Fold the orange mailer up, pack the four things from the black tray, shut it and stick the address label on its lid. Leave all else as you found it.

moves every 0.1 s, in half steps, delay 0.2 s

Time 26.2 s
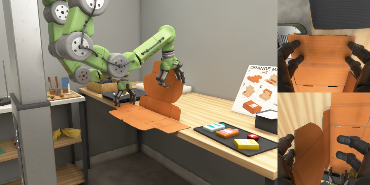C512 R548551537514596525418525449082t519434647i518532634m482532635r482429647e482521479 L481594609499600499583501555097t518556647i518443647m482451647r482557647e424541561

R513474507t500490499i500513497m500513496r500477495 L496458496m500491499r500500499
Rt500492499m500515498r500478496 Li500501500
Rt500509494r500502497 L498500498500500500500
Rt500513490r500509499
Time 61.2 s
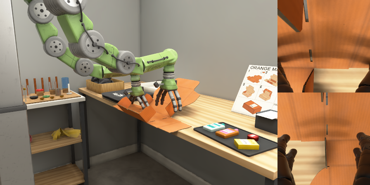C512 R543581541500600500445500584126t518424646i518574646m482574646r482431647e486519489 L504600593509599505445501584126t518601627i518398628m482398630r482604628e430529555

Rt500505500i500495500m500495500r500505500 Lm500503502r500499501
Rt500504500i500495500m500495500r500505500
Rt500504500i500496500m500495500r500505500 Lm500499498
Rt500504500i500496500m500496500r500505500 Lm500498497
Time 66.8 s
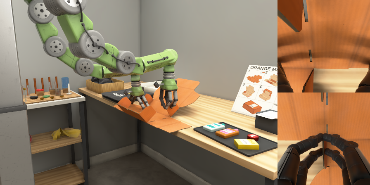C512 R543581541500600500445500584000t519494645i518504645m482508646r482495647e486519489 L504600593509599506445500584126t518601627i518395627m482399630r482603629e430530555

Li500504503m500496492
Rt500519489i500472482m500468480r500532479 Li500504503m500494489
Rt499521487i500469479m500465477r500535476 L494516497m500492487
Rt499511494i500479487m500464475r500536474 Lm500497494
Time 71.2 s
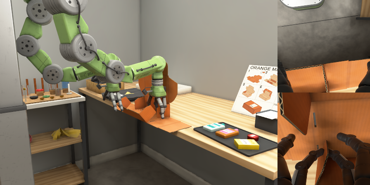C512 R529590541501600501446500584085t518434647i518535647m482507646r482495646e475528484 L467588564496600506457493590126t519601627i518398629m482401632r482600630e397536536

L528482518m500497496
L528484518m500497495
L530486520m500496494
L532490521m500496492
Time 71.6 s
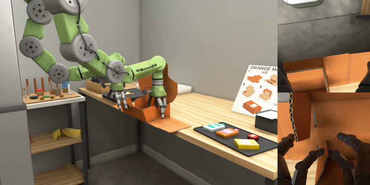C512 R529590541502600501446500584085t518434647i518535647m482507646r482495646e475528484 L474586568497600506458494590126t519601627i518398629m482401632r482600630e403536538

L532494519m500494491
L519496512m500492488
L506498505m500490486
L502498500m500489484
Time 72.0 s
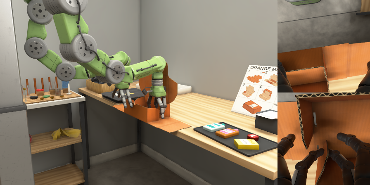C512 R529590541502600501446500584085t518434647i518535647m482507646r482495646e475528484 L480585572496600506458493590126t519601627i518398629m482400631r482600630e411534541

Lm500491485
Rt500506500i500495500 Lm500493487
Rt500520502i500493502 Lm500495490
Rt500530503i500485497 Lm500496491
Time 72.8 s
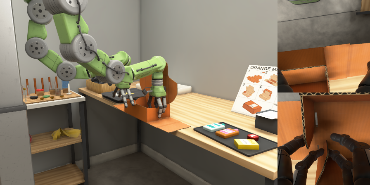C512 R529590541502600501446500584038t518465649i518519644m482507646r482495646e475528484 L481584572497600506458493590126t519601627i518398629m482389620r482600630e411534542

Rt500517497i500486493 Lm500498493
Ri500487493 Lm500498493
Lm500498493
Rt500507499i500488492 Lm500498493
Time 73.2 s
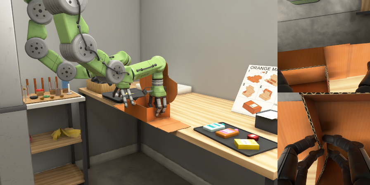C512 R529590541502600501446500584000t518487648i518504638m482507646r482495646e475528484 L481584572497600506458493590126t519601627i518398629m482388619r482600630e411534542

Rt500511497i500488492 Lm500498493
Rt500515495 Lm500498493
Rt500507497i500502503m500473485r500527484 Lm500498493
Rt500516492i500499503m500483492r500518491 Lm500498493
Rt500525485i500484494m500469481r500531480 Lm500498493
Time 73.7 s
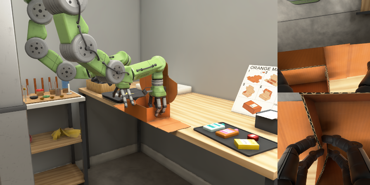C512 R529590541502600501446500584000t518489648i518503637m482507646r482495646e475528484 L481584572497600506458493590126t519601627i518398629m482388619r482600630e411534542

Rt500529482i500474484m500463474r500538472 Lm500502497
Rt500526485i500471482r500539472 Lm500502497
R494516500t500525485m500464475r500537474 Lm500501497
R494522500i500472481 L496500502m500499494
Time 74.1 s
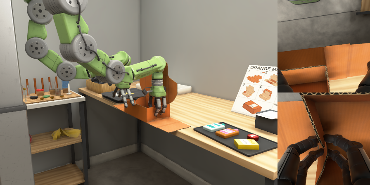C512 R529590541502600501446500584000t518493646i518506641m482507646r482494646e475528484 L481584572497600506458493590126t519601627i518398629m482388619r482600630e411534542

R494526500498500504500 L477502510m500500495
R494532502t500527483i500476486 L453504520502496500500m500505504
R494538502 L443504535502492500500m500506506
R494542502498500506500e504500504 L446506549500488502500m500505504e472514500
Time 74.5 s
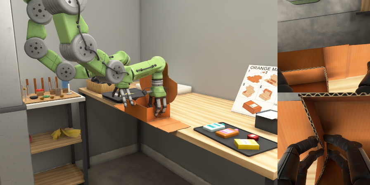C512 R529590541502600501446500584000t518492646i518505641m482507645r482494645e475528484 L478584573497600506457493590126t519601627i518398629m482390622r482600630e410534542

R494544500 L450508556500486502500m500501500
L455508558502486504500
L471506540
hold
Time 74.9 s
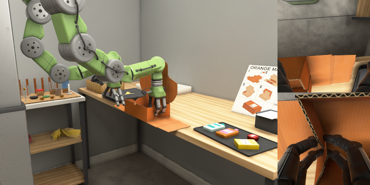C512 R529591542503600503447499584000t518493646i518505641m482506645r482494645e475527485 L466585582497600506450493586126t519601627i518398629m482400632r482600630e403536541

Lm500496496
L504504504
L502504506500498500500
L483506534500488500500
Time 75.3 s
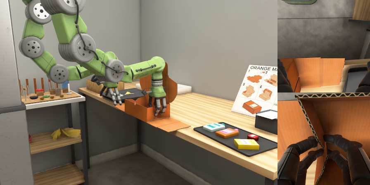C512 R529591542503600503446499584000t518493646i518505641m482506645r482494645e475527485 L461585586496600507447492585126t519601627i518398629m482401633r482600630e402537541

L453512566500476502500
L439514583500470502500
L437514587500470502500
L437514587500470502500
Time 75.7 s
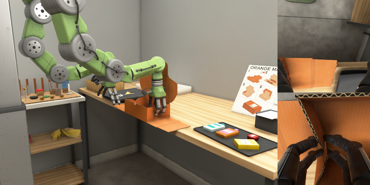C512 R529591542502600503446499584000t518493646i518505641m482506645r482494645e475527485 L456586593495600507440491579126t519601627i518398629m482402633r482600630e400537542

L437516587502468502500
L438528581500468498500
L440542573495470490500
L454560556491476487500
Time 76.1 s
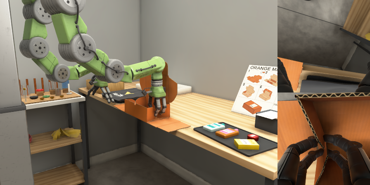C512 R529591542503600503446499584000t518493646i518505641m482506645r482494645e476528485 L441589611493600505423491563126t519601627i518398629m482402633r482600630e400537548

L473576538491482487500
L495584518493490487500
R494544498497500506500 L516582501495496488500
L537556489499500492500
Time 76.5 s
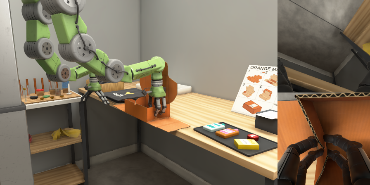C512 R529591542503600503446499584000t518493646i518505641m482506645r482494645e475528485 L430601623502600498412503548126t519601627i518398629m482402633r482600630e399538555

L555526481
L562508477
L562500477500500500500
L549484482
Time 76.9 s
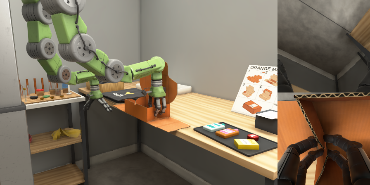C512 R529591542503600502447499585000t518493646i518505641m482506645r482494645e475528485 L436612621508600496412509546126t519601627i518398629m482402633r482600630e399540555

L531466489
L519454492
L515448493m500495494
L521448492m500494493
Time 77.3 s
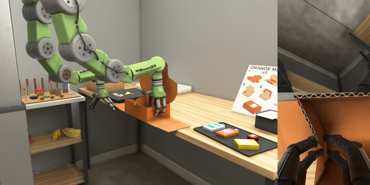C512 R529591542503600502447499585000t518493646i518505641m482506645r482494645e475528485 L446608616508600496412509546126t519601627i518398629m482402633r482600630e402539554

L530448494498502500500m500494492
L542452495496508498500m500493490
R494544497e502504502 L554454500494512495500m500495493e524490522
L560456501494514495500i500495496m500497497
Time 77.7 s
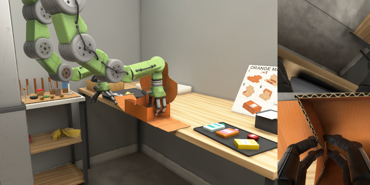C512 R529591542503600503447499585000t518493646i518505641m482506644r482494645e475528485 L449596614508600496412509547126t519601627i518400631m482401632r482600630e402537553

L562458501496518496500i500495495m500499498
L564460497498524498500i500494495
L562462493498528498500i500495495
L544476494498520500500i500495495
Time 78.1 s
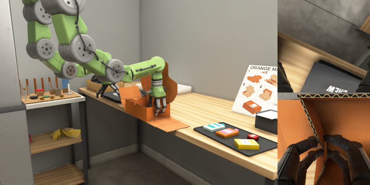C512 R529591542503600503447499585000t518493646i518506641m482506644r482494645e475527485 L461586613511599493418513556126t519601627i518400631m482400632r482600630e408533557

L520492500498508500500
Li500495495
hold
L504502502500500500500
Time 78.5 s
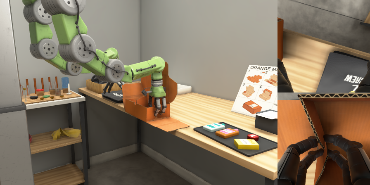C512 R529591542503600503447499585000t518493646i518506641m482506644r482494645e475527485 L469580611510599490427514567126t519601627i518399630m482402633r482600630e413530561

Li500493494
Lt500494507i500497498r500493506
Lt500482514r500489508
Lt500479515r500485509
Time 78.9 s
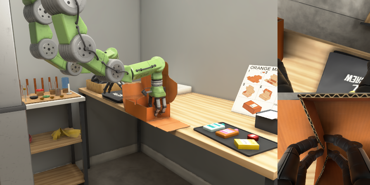C512 R529591542503600503447499585000t518493646i518506641m482506644r482494645e475527485 L469580611511599490427514567126t519601627i518398629m482402633r482600630e413530561

Lr500485509
Lt500476511r500485507
Lr500484507
Lr500484506
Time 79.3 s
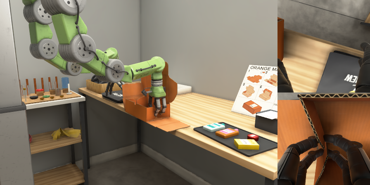C512 R529591542503600503447499585000t518493646i518506641m482506644r482494645e475527485 L469580611511599490427514567126t519580644i518398629m482402633r482584641e413530561

Lt500494502r500484505
Lr500483504
Lr500483503
Lt500498500r500483502
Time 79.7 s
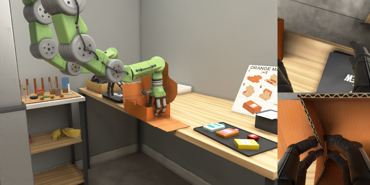C512 R529591542503600503447499585000t518493646i518506641m482506644r482494645e475527485 L469580611511599490427514567126t519561651i518398629m482402633r482564648e413530561

Lt500498500r500484501
Lt500497500r500487500
Lt500496500r500490499
Lt500496500r500493498
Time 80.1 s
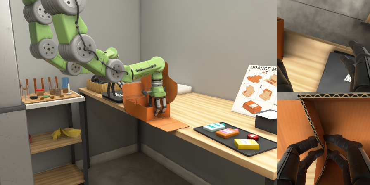C512 R529591542503600503447499585000t518493646i518506641m482506644r482494645e475527485 L469580611511599490427514567126t519559651i518398629m482402633r482544651e413530561

L506504502t500495500r500494498
Lt500494500r500494498
Lt500493500r500494498
L506502502t500493500
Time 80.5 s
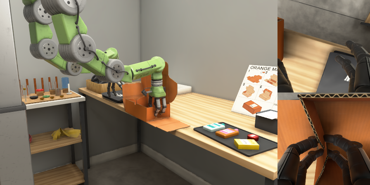C512 R529591542503600503447499585000t518493646i518506641m482506644r482494645e475527485 L469580611511599490427515567126t519553651i518398629m482402633r482534648e413530561

Lt500493499r500498499
Lt500494499i500503503m500496496
Lt500494499i500511509m500503503
Lt500494499i500510508m500507506
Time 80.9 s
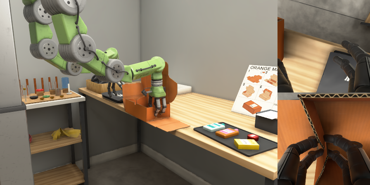C512 R529591542503600503447499585000t518493646i518506641m482506644r482494645e475527485 L469580611511599490427515567126t519544651i518399630m482402633r482529647e413530561

Lt500494498i500507505m500508506
Lt500495498i500504503m500515510
Lt500495498i500504503m500515509
Lt500494498i500505503m500516508
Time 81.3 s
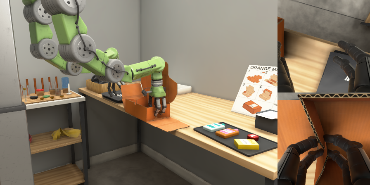C512 R529591542503600503447499585000t518493646i518506641m482506644r482494645e475527485 L469580611511599490427514567110t519536649i518410638m482410639r482529647e413530561

Lt500494498i500506504m500512506
Lt500495498i500506503m500509504
Li500505503m500509503
Lt500500499i500505503m500504501
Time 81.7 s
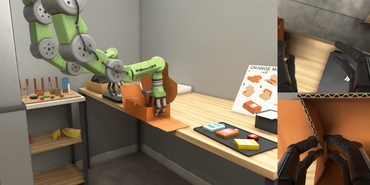C512 R529591542503600503447499585000t518493646i518506641m482506644r482494645e475527485 L469580611511599490427514567096t519529646i518417643m482427649r482529647e413530561

Lt500502501i500506503m500503501
Li500506503m500505501
Lt500502501i500506502
Li500497498m500494497
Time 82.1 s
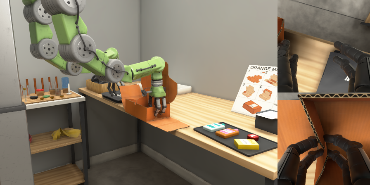C512 R529591542503600503447499585000t518493646i518506641m482506644r482494645e475527485 L469580611511599490427514567088t519528646i518424647m482433651r482529647e413530561

Li500495497m500494497
Li500511503m500507501
Li500517506m500512503
Li500517505m500513503
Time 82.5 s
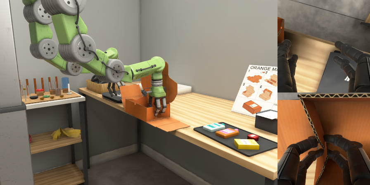C512 R529591542503600503447499585000t518493646i518506641m482506644r482494645e475527485 L469580611511599490427514567090t519530647i518424646m482432650r482529647e413530561

Li500517504m500509501
Li500517503m500506500
Li500516502m500505500
Li500509500m500505499
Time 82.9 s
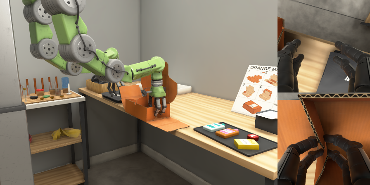C512 R529591542503600503447499585000t518493646i518506641m482506644r482494645e475527485 L469580611511599490427514567068t519530647i518446653m482447653r482529647e413530561

Li500498498m500505499
Li500493497m500505499
Lm500506499
Li500494497m500506499
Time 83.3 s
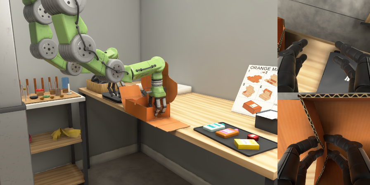C512 R529591542503600503447499585000t518493646i518506641m482506644r482494645e475527485 L469580611511599490427514567058t519530647i518456653m482454652r482529647e413530561

Lm500506499
Li500500498m500506498
Li500503499m500505498
Li500515500m500505498
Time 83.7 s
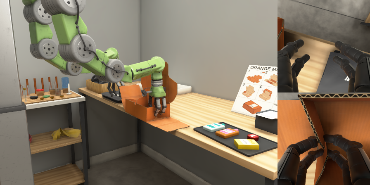C512 R529591542503600503447499585000t518493646i518506641m482506644r482494645e475527485 L469580611511599490427514567064t519530647i518450650m482461651r482529647e413530561

Li500516500m500505498
Li500516499m500505498
Li500516498
Li500512497
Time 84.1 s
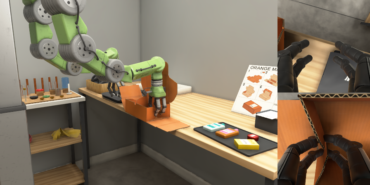C512 R529591542503600503447499585000t518493646i518506641m482506644r482494645e475527485 L469580611511599490427514567050t519530647i518464650m482467648r482529647e413530561

Li500505498
Li500496498
Li500494498
Li500494498m500501500
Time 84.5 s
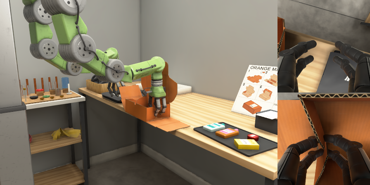C512 R529591542503600503447499585000t518493646i518506641m482506644r482494645e475527485 L469580611511599490427514567037t519530647i518477647m482470647r482529647e413530561

Li500492498
Li500491500
Li500491502
Li500498503
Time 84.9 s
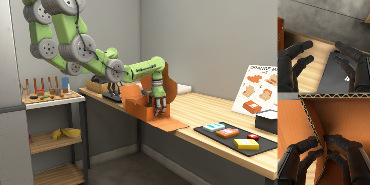C512 R529591542503600503447499585000t518493646i518506641m482506644r482494645e475527485 L469580611511599490427514567045t519530647i518469645m482470647r482529647e413530561

Li500505503
L522500502496510498500i500507502
L548494502494526495500i500510500
L562490503491534493500i500512498
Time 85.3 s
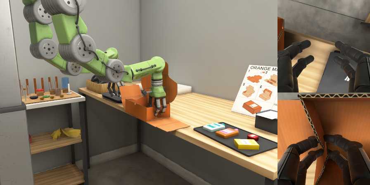C512 R529591542503600503447499585000t518493646i518506641m482506645r482494645e475527485 L470580611511599490428515568047t519530647i518467648m482471647r482529647e413530561

L564490501489534493500i500509497
L557482489492526495500i500502498
L546470472494514495500i500495499
L539464459496506496500i500493500m500499499
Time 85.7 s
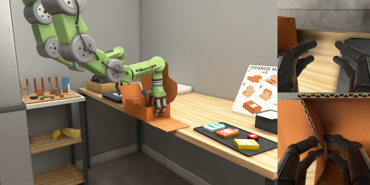C512 R529591542503600503447499585000t518493646i518506641m482506644r482494645e475527485 L482577611512597480447523582035t519530647i518479646m482471647r482529647e421525567

L534466453496502498500i500494501
L534472453m500498499
L534480453500500500500m500497500
L532486455i500499500m500495501
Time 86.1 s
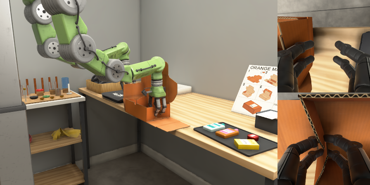C512 R529591542503600503447499585000t518493646i518506641m482506644r482494645e475527485 L489569601514596477452527583042t519530647i518472646m482472646r482529647e425521566

L531494457m500494502
L529502460m500493502
L527512464m500494502
L524522470
